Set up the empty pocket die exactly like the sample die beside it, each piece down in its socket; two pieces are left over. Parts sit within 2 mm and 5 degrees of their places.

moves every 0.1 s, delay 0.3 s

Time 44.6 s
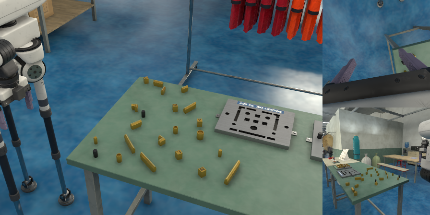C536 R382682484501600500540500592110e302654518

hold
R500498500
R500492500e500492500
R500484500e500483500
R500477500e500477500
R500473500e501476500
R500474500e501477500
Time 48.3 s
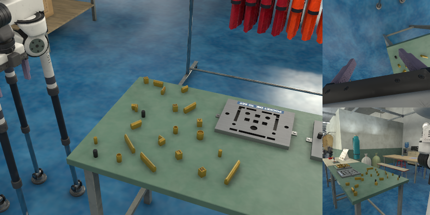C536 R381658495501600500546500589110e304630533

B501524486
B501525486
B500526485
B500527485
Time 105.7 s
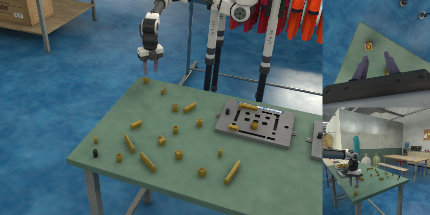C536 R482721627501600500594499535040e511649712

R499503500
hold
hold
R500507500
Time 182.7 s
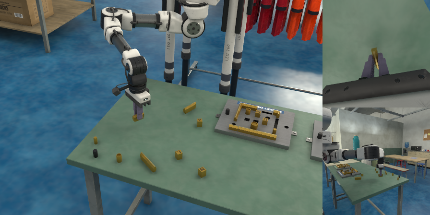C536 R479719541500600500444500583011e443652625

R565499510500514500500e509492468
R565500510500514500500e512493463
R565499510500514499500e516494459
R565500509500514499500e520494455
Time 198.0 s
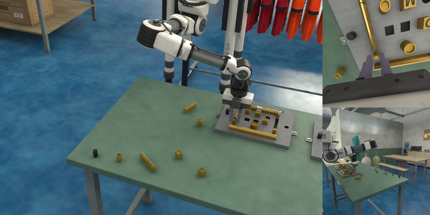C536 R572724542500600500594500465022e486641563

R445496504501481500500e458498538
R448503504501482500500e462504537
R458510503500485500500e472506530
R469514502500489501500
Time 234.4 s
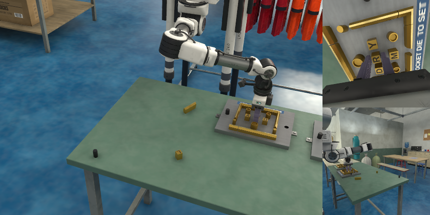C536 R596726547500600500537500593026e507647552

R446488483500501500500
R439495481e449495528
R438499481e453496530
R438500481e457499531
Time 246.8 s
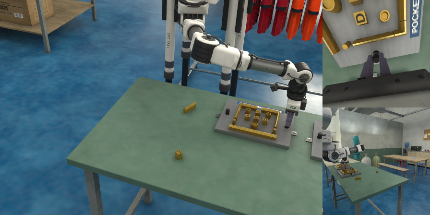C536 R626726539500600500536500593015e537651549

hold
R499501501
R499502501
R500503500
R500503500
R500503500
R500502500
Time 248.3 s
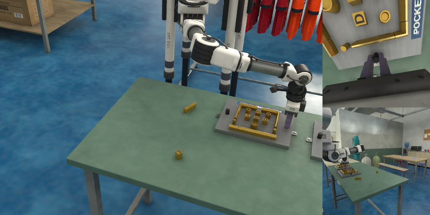C536 R626729539500600501536500593015e537652549

R501501499500500499510
R501501499500500499508
hold
R501501499499500500500
hold
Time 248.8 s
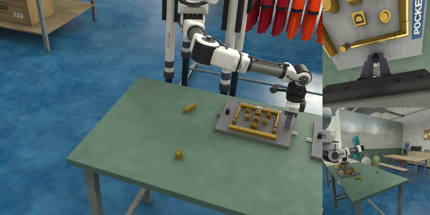C536 R626729539500600501537499593015e537653549

hold
hold
hold
R500493500
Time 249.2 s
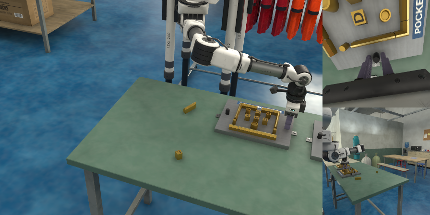C536 R626729539500600500536500593023e537653549

R499484501500500500540
R498473501500501500540e495483502
R495465503500502500540e493478503
R488457509500505500540e485475504
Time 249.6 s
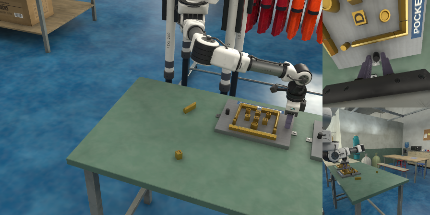C536 R626726539501600500536500593023e537651549

R478455516501508500540e477474505
R468460522501512501540e466471508
R461468526500515501540
R460477528500516501540
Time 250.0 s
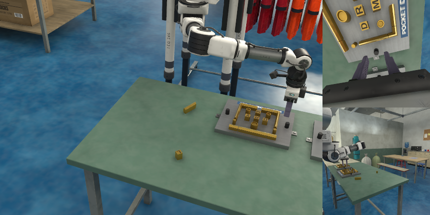C536 R621709542501600500543500590055e530641550

R463484526501515500527e462491510
R469490522501512500500e468503506
R475493517501509501500e475504505
R483496512501507501500e484501504
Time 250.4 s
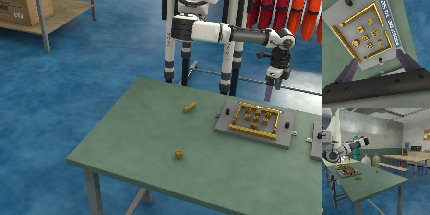C536 R605698553501600499562500579110e513632555

R489498508
R495499504500502500500
hold
hold
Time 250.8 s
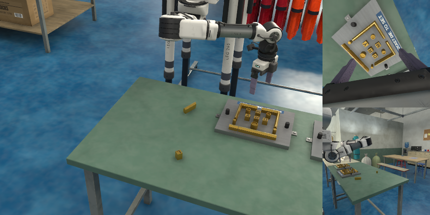C536 R597696559500600500569500572110e506633556

hold
hold
hold
hold
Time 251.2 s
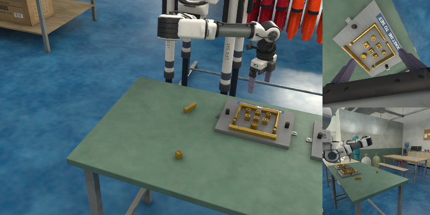C536 R596696559500600500570500571110e505633557

hold
hold
hold
hold
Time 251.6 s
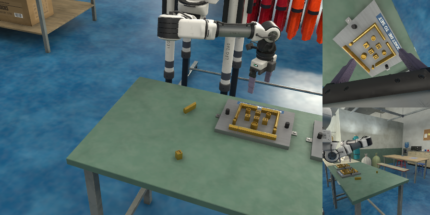C536 R596696559500600500570500571110e505633557

hold
hold
hold
hold
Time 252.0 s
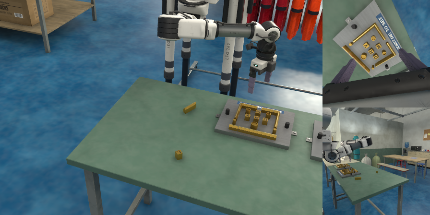C536 R596696559500600500570500571110e505633557

done
